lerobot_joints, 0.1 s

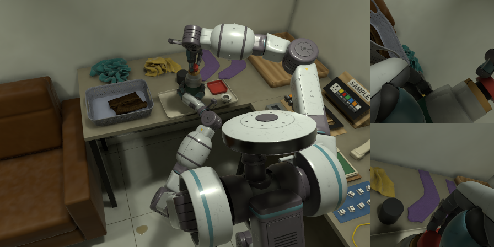R joints 149 21 -100 86 74 -95 96, 861 -21 1041, 0 0 -100, 82 -57 0, 35, tips 22 30 153, 30 86 154, 5 86 154. L joints 65 9 -41 110 -47 -70 143, 845 -19 919, 92 -40 0, -40 -92 -2, 78, tips 26 -10 154, 31 -109 155, 6 -109 154. Torso joints 275. Base. Camera -271 370 1890, 65 -20 -73, -28 -96 2
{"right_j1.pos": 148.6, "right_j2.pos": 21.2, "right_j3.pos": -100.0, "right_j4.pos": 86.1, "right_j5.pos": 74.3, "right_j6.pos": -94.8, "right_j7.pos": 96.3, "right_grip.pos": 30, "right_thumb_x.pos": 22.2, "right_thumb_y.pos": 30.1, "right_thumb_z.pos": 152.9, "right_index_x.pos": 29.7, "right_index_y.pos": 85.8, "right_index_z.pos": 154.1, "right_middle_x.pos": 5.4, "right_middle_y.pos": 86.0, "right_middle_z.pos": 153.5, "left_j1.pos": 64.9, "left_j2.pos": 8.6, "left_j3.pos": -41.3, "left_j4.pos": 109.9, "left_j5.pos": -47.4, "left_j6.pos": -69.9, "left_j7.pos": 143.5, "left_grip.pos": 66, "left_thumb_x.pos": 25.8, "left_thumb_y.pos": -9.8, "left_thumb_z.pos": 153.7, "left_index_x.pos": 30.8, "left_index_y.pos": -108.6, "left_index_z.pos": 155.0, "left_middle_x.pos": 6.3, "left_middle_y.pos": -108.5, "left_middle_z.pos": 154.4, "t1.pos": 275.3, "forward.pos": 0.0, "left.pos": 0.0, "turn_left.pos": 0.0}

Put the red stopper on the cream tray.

{"right_j1.pos": 146.0, "right_j2.pos": 28.0, "right_j3.pos": -95.8, "right_j4.pos": 91.1, "right_j5.pos": 72.8, "right_j6.pos": -80.6, "right_j7.pos": 71.9, "right_grip.pos": 17, "right_thumb_x.pos": 24.5, "right_thumb_y.pos": 61.9, "right_thumb_z.pos": 143.0, "right_index_x.pos": 29.3, "right_index_y.pos": 64.7, "right_index_z.pos": 148.6, "right_middle_x.pos": 6.4, "right_middle_y.pos": 75.5, "right_middle_z.pos": 151.1, "left_j1.pos": 64.6, "left_j2.pos": 8.5, "left_j3.pos": -41.2, "left_j4.pos": 109.7, "left_j5.pos": -47.0, "left_j6.pos": -70.1, "left_j7.pos": 143.7, "left_grip.pos": 53, "left_thumb_x.pos": 25.6, "left_thumb_y.pos": -60.0, "left_thumb_z.pos": 142.7, "left_index_x.pos": 29.3, "left_index_y.pos": -76.3, "left_index_z.pos": 151.4, "left_middle_x.pos": 5.8, "left_middle_y.pos": -90.0, "left_middle_z.pos": 151.5, "t1.pos": 274.9, "forward.pos": 0.1, "left.pos": 0.1, "turn_left.pos": 0.0}
